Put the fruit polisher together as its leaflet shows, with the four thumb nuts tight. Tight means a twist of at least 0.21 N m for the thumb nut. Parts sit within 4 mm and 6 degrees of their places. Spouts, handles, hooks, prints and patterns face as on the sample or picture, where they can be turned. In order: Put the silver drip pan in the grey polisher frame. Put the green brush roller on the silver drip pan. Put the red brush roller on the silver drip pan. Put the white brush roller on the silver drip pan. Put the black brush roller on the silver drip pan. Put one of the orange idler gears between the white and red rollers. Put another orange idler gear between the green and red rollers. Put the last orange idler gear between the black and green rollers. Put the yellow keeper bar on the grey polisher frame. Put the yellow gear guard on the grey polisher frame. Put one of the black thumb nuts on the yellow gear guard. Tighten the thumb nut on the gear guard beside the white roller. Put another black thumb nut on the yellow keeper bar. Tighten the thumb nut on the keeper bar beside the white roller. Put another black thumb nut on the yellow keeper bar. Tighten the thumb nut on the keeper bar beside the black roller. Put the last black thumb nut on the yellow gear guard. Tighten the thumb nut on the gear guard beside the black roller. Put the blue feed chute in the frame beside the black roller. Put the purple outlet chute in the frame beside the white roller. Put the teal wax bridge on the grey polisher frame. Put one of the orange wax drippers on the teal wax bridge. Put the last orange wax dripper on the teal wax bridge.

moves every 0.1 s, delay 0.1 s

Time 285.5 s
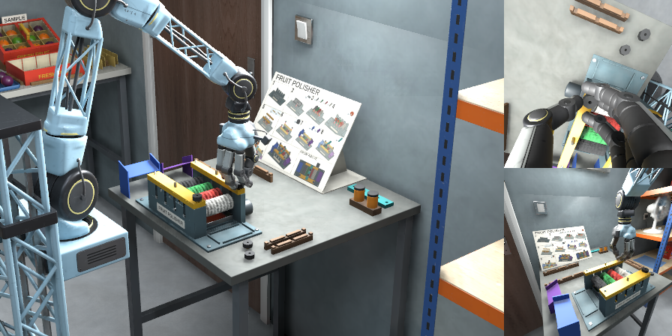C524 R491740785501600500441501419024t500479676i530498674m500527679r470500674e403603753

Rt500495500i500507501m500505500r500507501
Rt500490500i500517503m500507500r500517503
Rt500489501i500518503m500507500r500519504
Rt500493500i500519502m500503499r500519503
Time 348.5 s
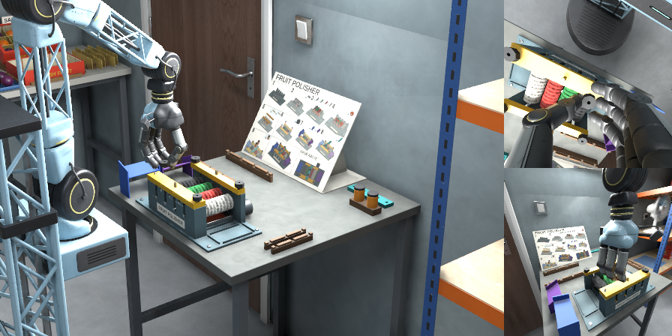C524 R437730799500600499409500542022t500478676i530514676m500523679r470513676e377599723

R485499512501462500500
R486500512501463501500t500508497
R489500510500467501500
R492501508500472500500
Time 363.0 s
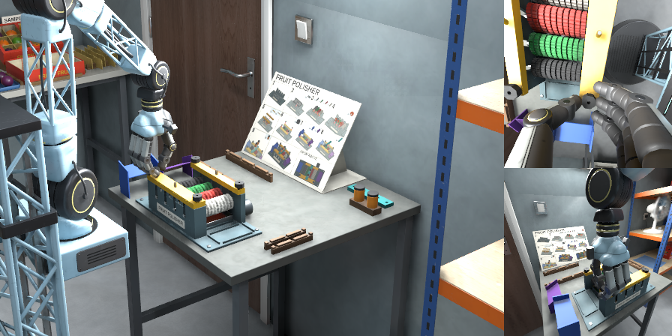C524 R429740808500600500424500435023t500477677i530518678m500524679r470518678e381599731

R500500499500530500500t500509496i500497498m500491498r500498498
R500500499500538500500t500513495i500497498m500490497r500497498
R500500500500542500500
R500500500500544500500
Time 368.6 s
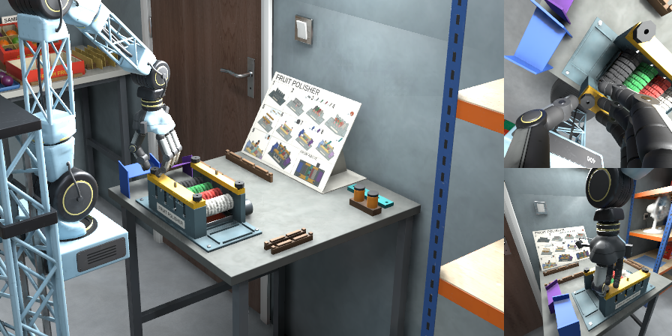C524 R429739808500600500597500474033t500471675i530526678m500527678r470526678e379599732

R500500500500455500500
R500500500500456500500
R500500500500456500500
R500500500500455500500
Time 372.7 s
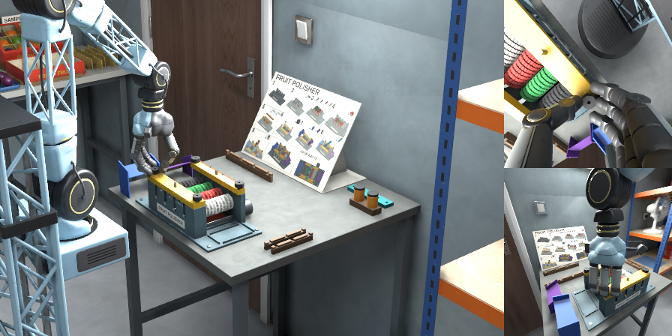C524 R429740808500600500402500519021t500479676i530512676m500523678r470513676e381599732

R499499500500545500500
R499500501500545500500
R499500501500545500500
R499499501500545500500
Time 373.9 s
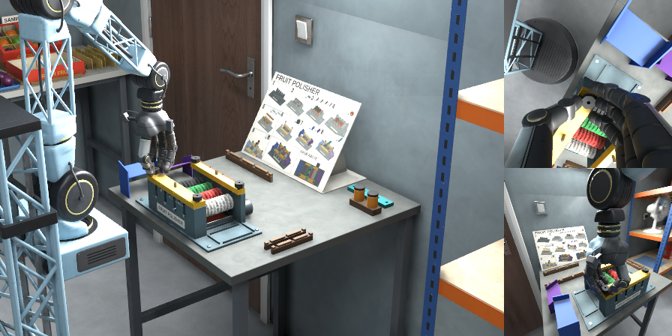C524 R429740807500600501550500587021t500478676i530512676m500522678r470512676e379599732

R501499502500544500500
R501499502500544500500
R501499502500545500500
R501499501500545500500
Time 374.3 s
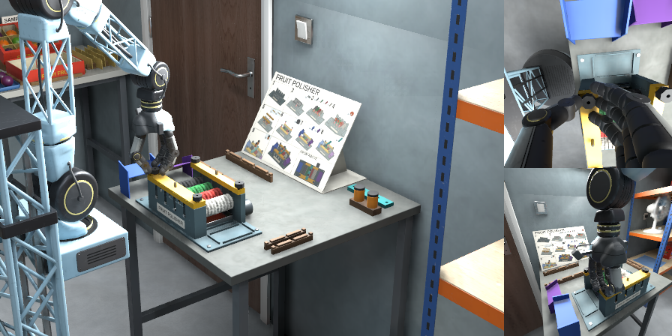C524 R429740808500600500591500541021t500478676i530512676m500522679r470512676e379599732

R501499501500545500500
R501500501500545500500
R501499501500545500500
R501499501500545500500
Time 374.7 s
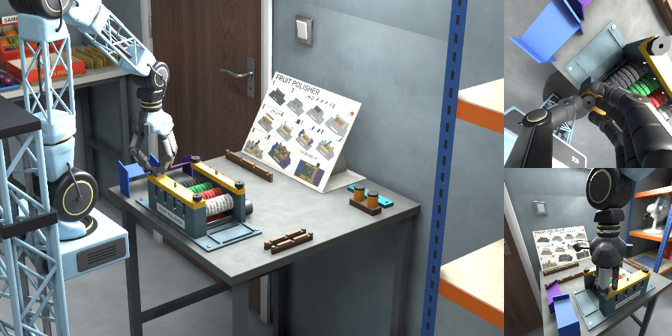C524 R429740808500600500598500479021t500478676i530512676m500522679r470512676e379599732

R501499501500544500500
R502499501500544500500
R502499501500545500500
R501499500500545500500
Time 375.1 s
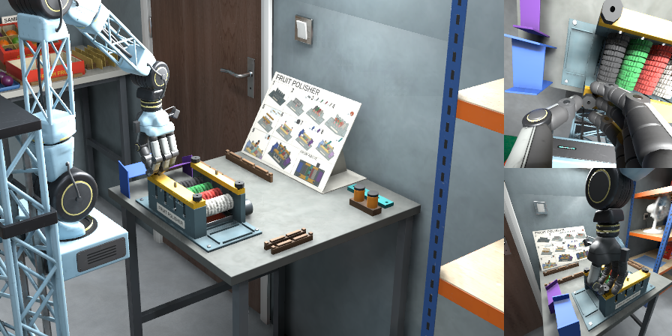C524 R429740808500600500567500426021t500478676i530512676m500523679r470512676e378599733

R501499500500545500500
R501499500500545500500
R501499500500545500500
R501499500500545500500
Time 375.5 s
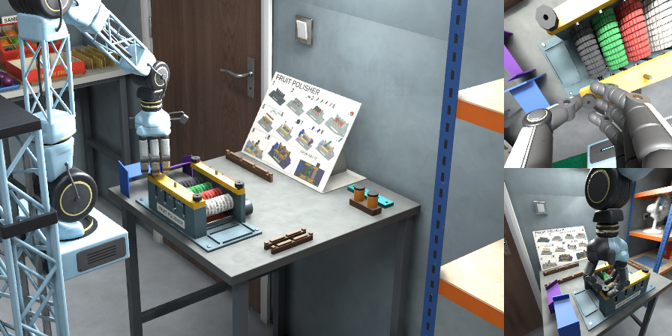C524 R429740808500600500510500400021t500479676i530512676m500523679r470512676e378599733

R501499500500539500500t500511496i500499500m500489497r500499500
R501499500501527500500
R501499499501514500500
R500499499500506500500
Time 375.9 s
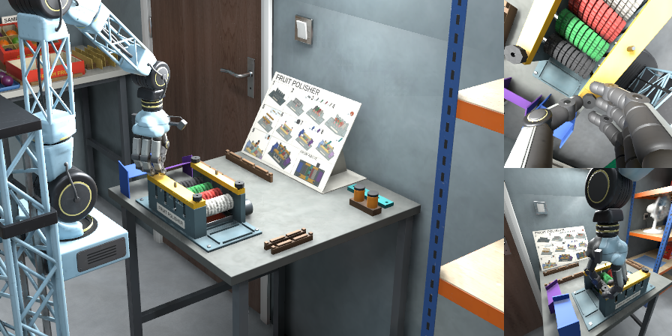C524 R429740808500600501463501407021t500479676i530511676m500523679r470511676e378599733

hold
hold
R500499499500498500500t500509497m500490497
R500499498500496500500t500503499m500496499
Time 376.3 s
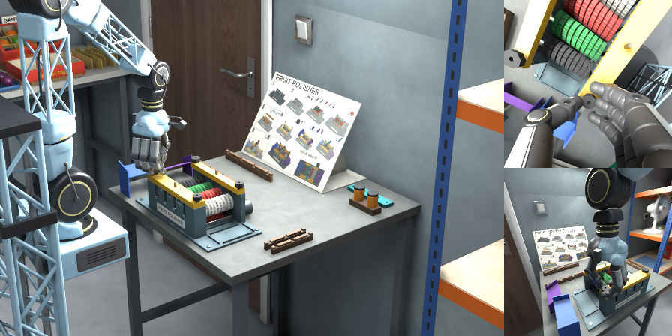C524 R429740808500600500460500408021t500479676i530511676m500523679r470511676e378599733

R500498498501491500500t500499500m500501500
R500498498501483500500i500501500r500501500
R500498499500471500500i500502500m500501500r500502500
R500499499500461500500t500500499m500501500
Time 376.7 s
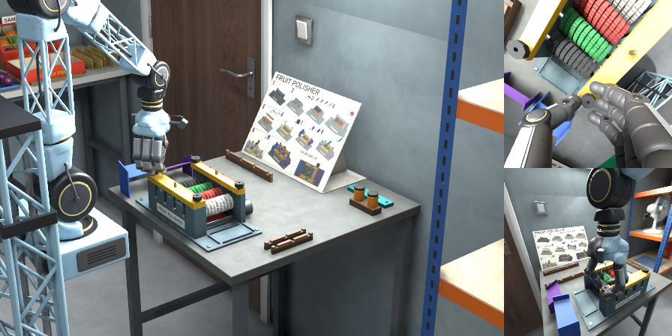C524 R429739808500600501477501403024t500476676i530511676m500524680r470512676e378599733

R500499500500456500500t500499499i500503500m500503500r500504500
R500499499500455500500t500495499i500509501m500506499r500509501
R500500500500455499500t500493499i500512501m500504499r500511501
R500500500500455500500i500511502m500501499r500510502
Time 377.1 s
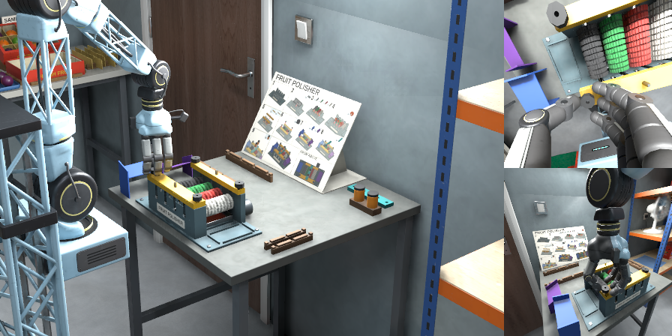C524 R429739808500600500537500407031t500473676i530517676m500528679r470518676e378599732

R500500500500455500500t500498500m500499499
R501500500500455500500t500501501m500498500r500504501
R500500500501456500500i500502500
R500500501500456500500m500499500
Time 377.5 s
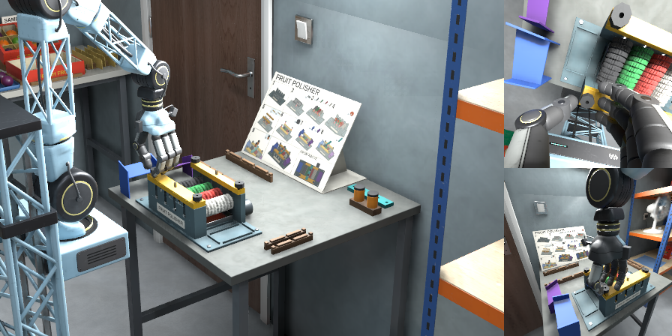C524 R429739808500600500585500447034t500470676i530526678m500528678r470526678e378599732

R500500501500455500500
R500500501500455500500
R500500500500455500500
R500500500500456500500
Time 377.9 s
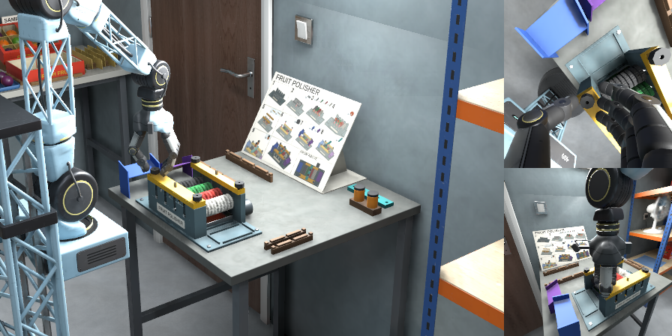C524 R429739808500600500600500507032t500471676i530527678m500527678r470527678e379599732

R500500500500455500500
R500500500500455500500
R500500500500455500500
R500500500500456500500
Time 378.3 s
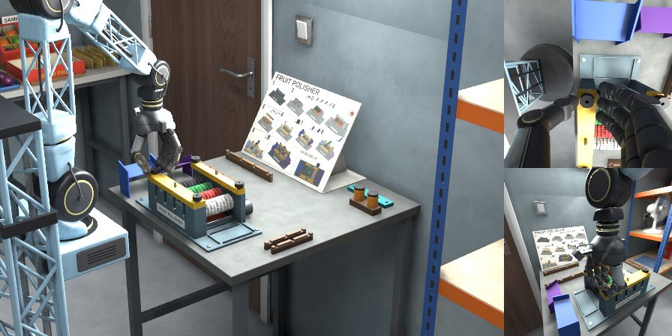C524 R429739808500600500576500565032t500471676i530527678m500527678r470527678e379599732

R500499500500456500500
R500499500500455500500
R500500500500455500500
R499500500500455500500
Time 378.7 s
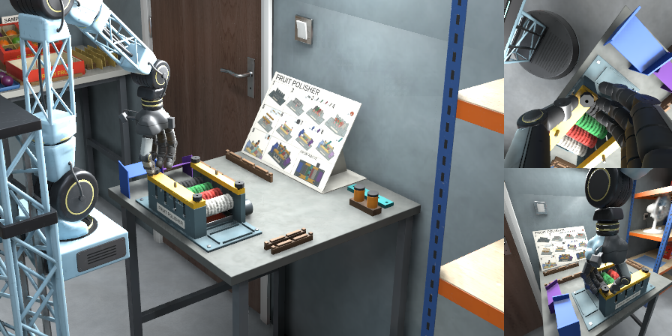C524 R429739808500600500523500597032t500471676i530527678m500527678r470527678e379599732

R500500500500456500500
R500500500500456500500
R500500500500455500500
R499500500500455500500
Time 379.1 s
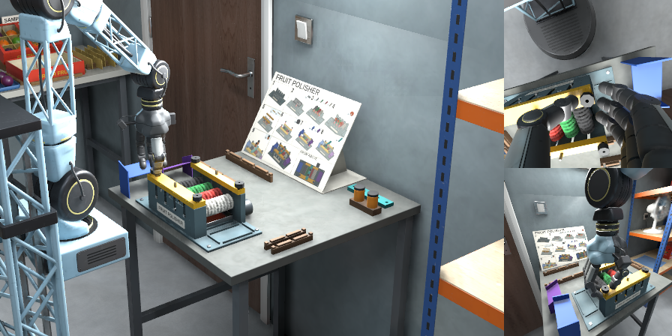C524 R429739808500600500462500592032t500471676i530527678m500527678r470527678e380599732

R499500500500455500500
R499500500500456500500
R500500499500456500500e504500496
R500500499500455500500
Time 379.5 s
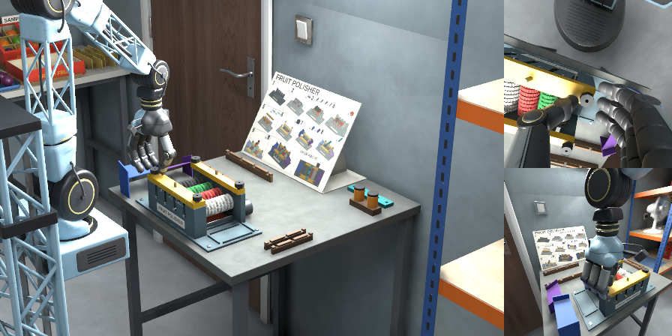C524 R429739808500600500415500552032t500471676i530527678m500527678r470527678e380599731

R500500499500452500500
R500500499500451500500
R500500499500454500500
R500500500500457500500
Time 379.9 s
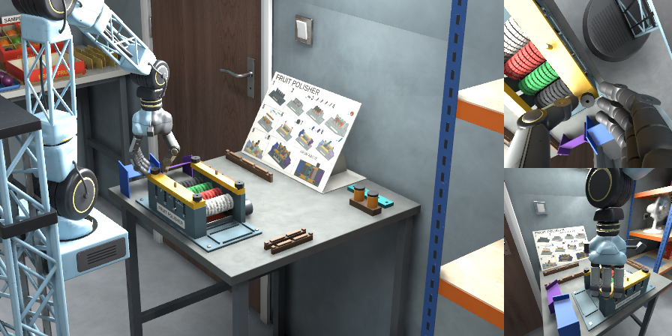C524 R429739808500600500400500491032t500471676i530527678m500527678r470527678e381599730

R501500500500460500500
R501500500500462500500
R500501500500468500500
R500502500500476500500
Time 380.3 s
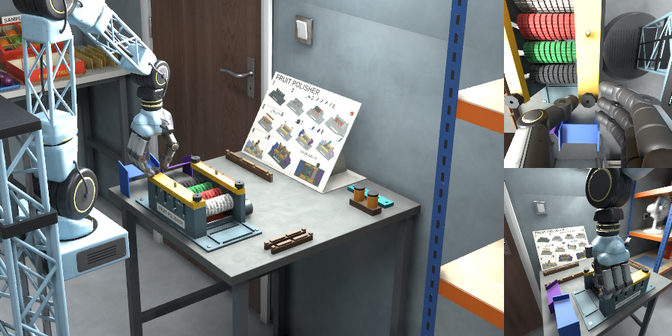C524 R429739808500600500421500439032t500471676i530527678m500527678r470527678e382599730

R500502499500487500500
hold
hold
hold
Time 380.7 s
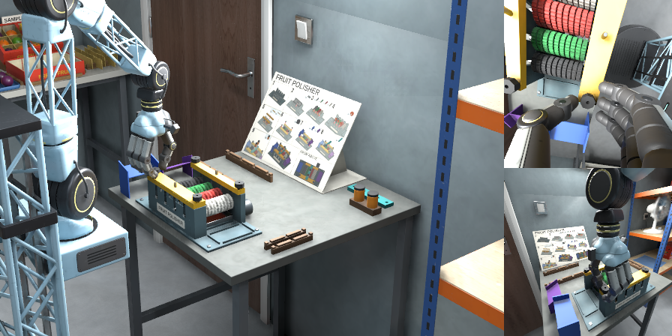C524 R429740808500600500432500427032t500471676i530527678m500527678r470527678e382599730

R501500501t500502500i500499500m500498500r500499500
R501500501500501500500t500506500i500496500m500495500r500495500
R501500501500503500500m500495500
R500500500501505500500t500506500i500496500m500494500r500495500
R500500500501509500500t500506499i500496500m500500499r500495500
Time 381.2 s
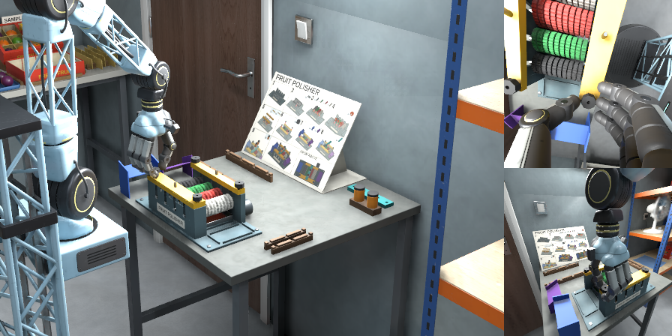C524 R429740808500600500430500428026t500475676i530524678m500524679r470523678e382599731

R500500500500514500500t500501499i500496500m500500499r500495500
R500501500500522500500i500496500r500495500
R500500499500530500500i500496500r500495500
R500500499500538500500i500496500r500495500
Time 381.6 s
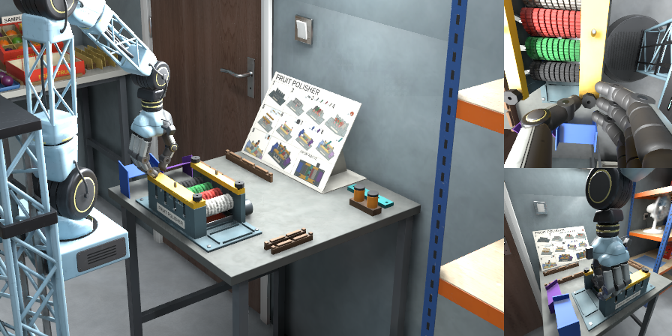C524 R429740808500600501418500443025t500476676i530520678m500525678r470518678e382599731

R500500500500542500500i500496500r500495500
R500500500500544500500i500495500r500495500
R500500499500545500500t500500501i500495500r500495500
R500500500500545500500i500495500r500495500
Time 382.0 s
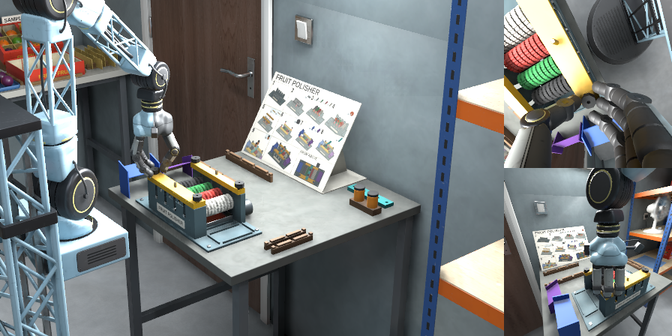C524 R429740808500600501400500496026t500476676i530515678m500525678r470512678e381599731

R500500500500545501500i500495500r500496500
R500500500500544501500t500500499i500495500
R500500500500544500500t500506498i500498499m500497499r500498499
R500500500500545500500t500514495i500496498m500493498r500494497
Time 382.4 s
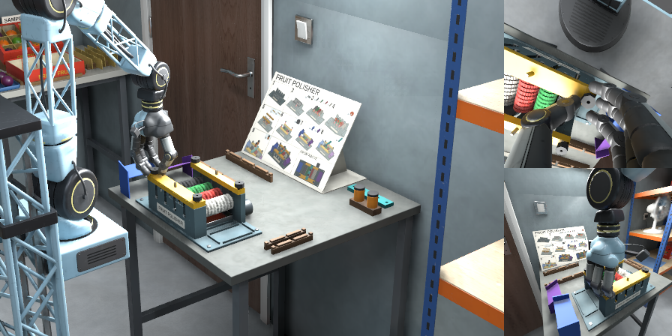C524 R429740808500600501417500556026t500475676i530509678m500525678r470507678e381599731

R499500499500545500500t500521492i500493496m500490497r500491496
R498499500500545501500t500521491m500490497r500492496
R498499501500545500500t500520492i500495498m500489497
R498499502500545500500
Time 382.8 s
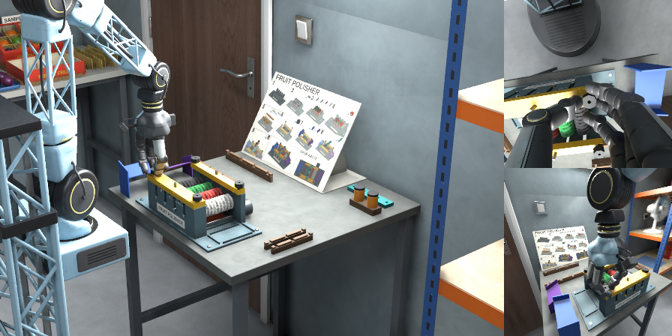C524 R429740807500600501466500594021t500479675i530503675m500524678r470500675e381599731

R498499502500544500500r500499500
R499499503500545500500
R499499503500545500500
R499499503500543500500t500518493
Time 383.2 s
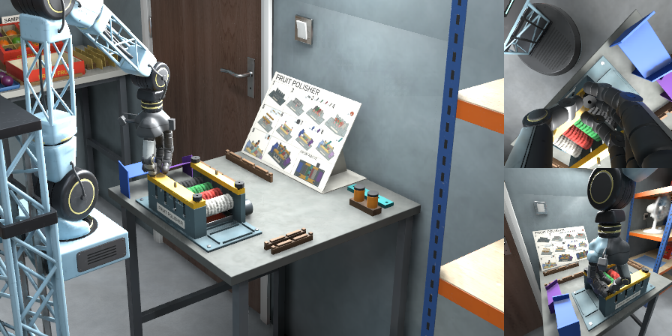C524 R429740807500600500528500596021t500479675i530501674m500524678r470498674e380599731

R500499503501536500500
R500499504501530500500m500488496
R500499504500527500500
R501499504500527500500
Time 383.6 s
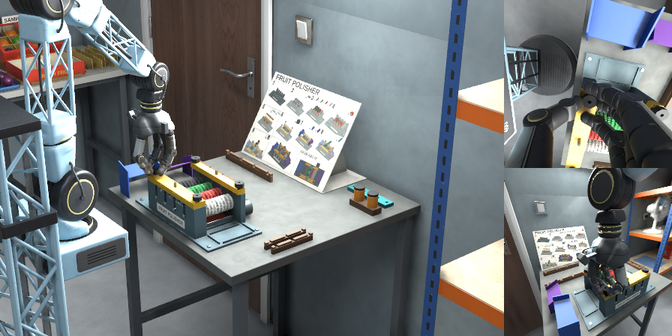C524 R429740807500600501573499569021t500479675i530500674m500524678r470497674e380599731

R501499503500527500500
R501499503501527500500
R502499503500527500500
R502499503500527500500
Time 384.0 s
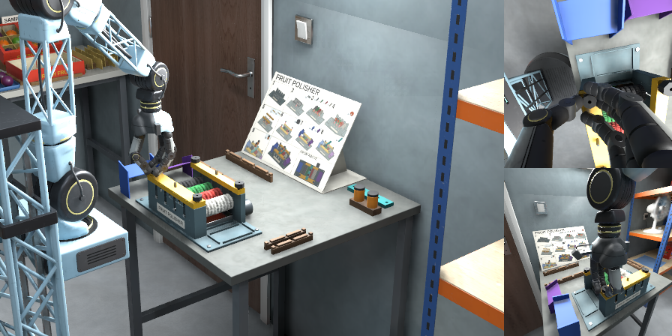C524 R428740807500600500593500536021t500479676i530500674m500524678r470497674e379599731

R502499503500527500500
R502499503501527500500
R503499503501527500500
R503499502500527500500
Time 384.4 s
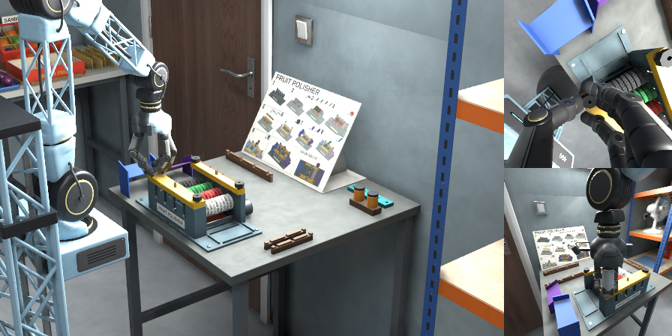C524 R428740807500600500600500499021t500480676i530500674m500524678r470497674e379599732

R503499502500527500500
R503499502500527500500
R503499502500527500500m500487496
R503499501500527500500
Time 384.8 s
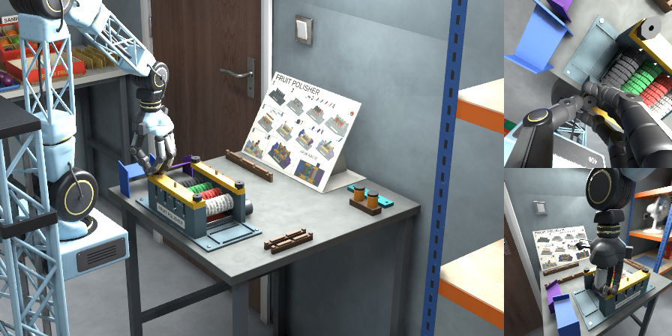C524 R428740808500600500592500461021t500479676i530500674m500524678r470497674e379599732

R503499501500527499500
R503499501501527499500
R503499500501527500500
R504499500500528500500
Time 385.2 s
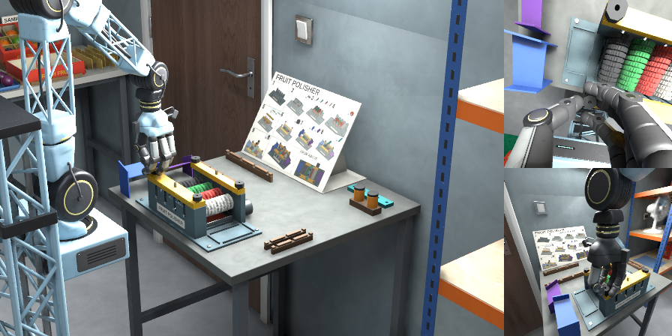C524 R428740808500600500571500430021t500480676i530500674m500524678r470497674e379599732

R504499500500528500500t500518492i500499500m500486496r500499500
R503499500500527500500
R502499499500527500500
R502499499500527500500r500499500
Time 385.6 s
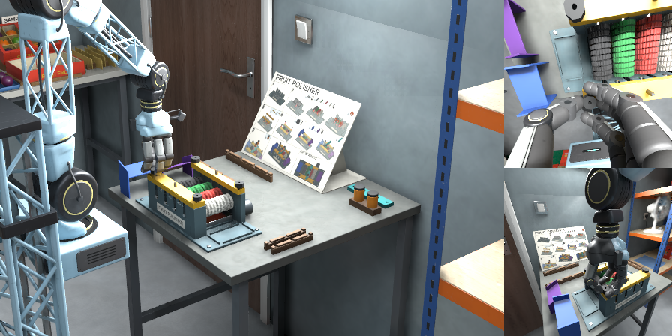C524 R428740808500600500540500408020t500480675i530500674m500524678r470497674e379599733

R502499498500528500500t500517493m500485496
R502499498500528500500
R501499498500527500500
R501499498500527500500m500485495
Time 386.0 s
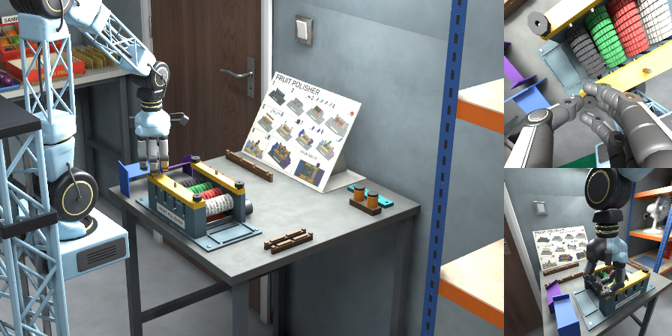C524 R429740808500600500502500400020t500481675i530500674m500524678r470496674e379599733

R501500498500528500500
R501500498500526500500
R500500498500516500500
hold
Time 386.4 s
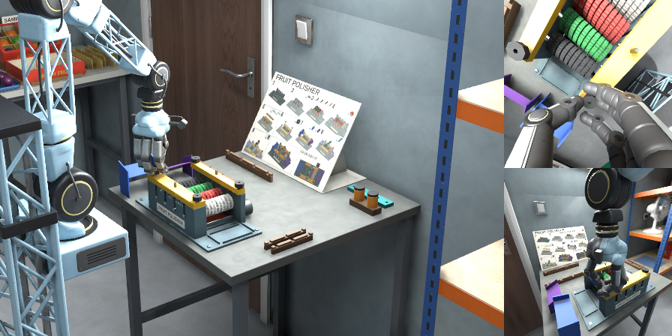C524 R429740809500600501466501406020t500481675i530500674m500525678r470496674e379599733

R500500500500500500500
hold
hold
hold
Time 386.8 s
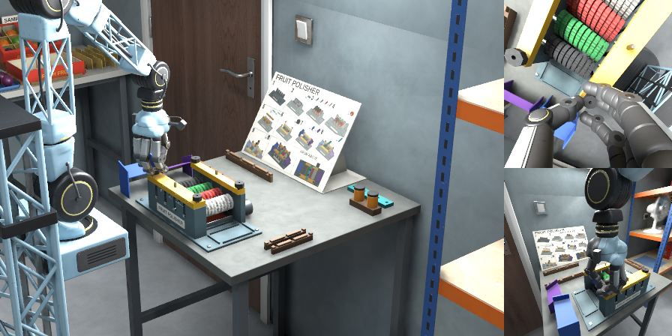C524 R429740809501600501462501407020t500482675i530500674m500526678r470496674e379599733

Rt500515494m500482494
Rt500513495m500485495
Rt500505498m500494498
Rt500499500m500501500
Ri500501500r500501500
Ri500502500r500502500
Rt500500499m500501500
Rt500498500i500503500m500502500r500503500
Rt500494500i500509502m500506500r500509502
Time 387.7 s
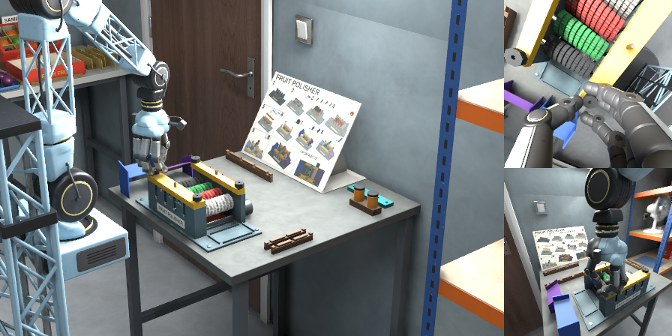C524 R429740809501600501462501408025t500479675i530501674m500527679r470497674e379599733

Rt500489500i500518503m500508499r500518503
Rt500489501i500519503r500518503
Rt500494500i500517502m500503499r500519502
Rt500499500m500499500r500514501
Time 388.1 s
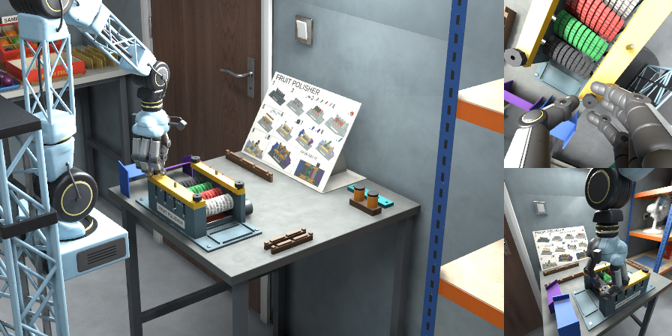C524 R429740808501600501462501408040t500471675i530516677m500534678r470512676e379599733

R500499500t500502500i500506501m500498500r500510501
R500495500m500497500
R500489500m500497500
R500486499m500497500
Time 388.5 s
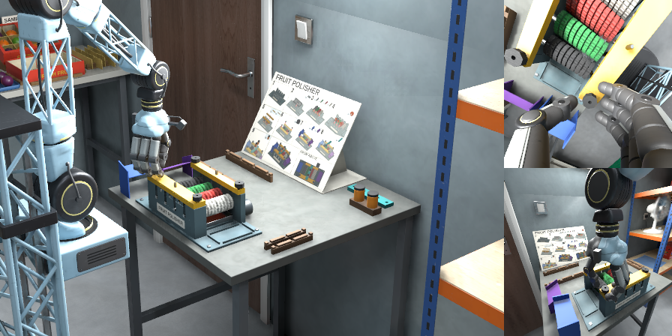C524 R429739809501600501462501408040t500470676i530526678m500533678r470526678e378599732

R500485499m500497500
R500490500m500497500
Rm500497500
Rm500497500
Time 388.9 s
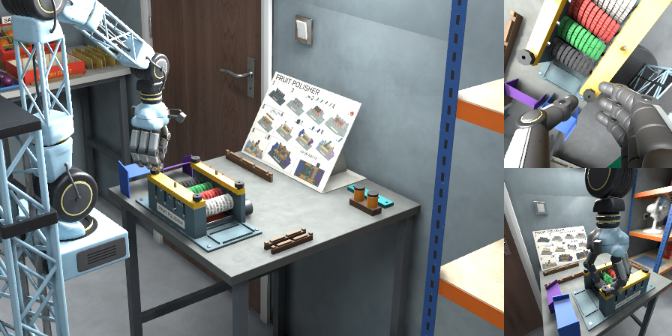C524 R429734808501600501462501408036t500471676i530526678m500530678r470527678e375599729

hold
hold
Rt500498501i500503501m500501501r500503501
Rt500486505i500521504m500514504r500523505
Rt500463507i500549504m500536506r500556502
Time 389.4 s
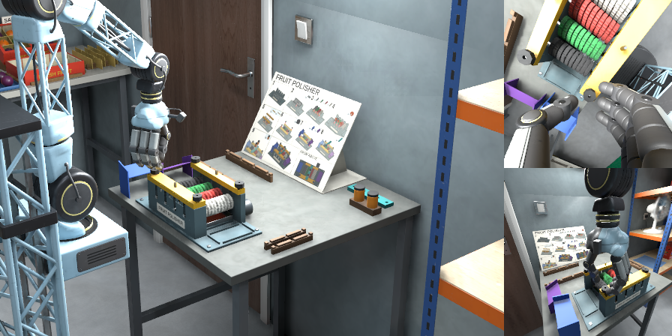C524 R429734808501600501462501408035t500470676i530528679m500528678r470529678e375599730

Rt500449502i500579488m500547502r500582485
Rt500449495i500567482m500544497r500565481
Rt500467493m500532494
Rt500483495i500517489r500516489
